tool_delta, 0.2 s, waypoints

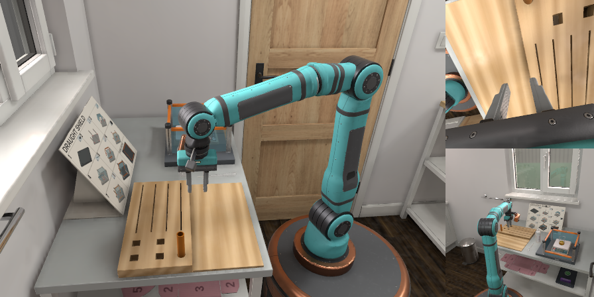R -61 620 833, 0 100 1, -99 0 -11, 35. Base. Camera 1572, 1 50 87, 100 -2 0

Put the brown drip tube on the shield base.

R535512504500500500500 B500500500
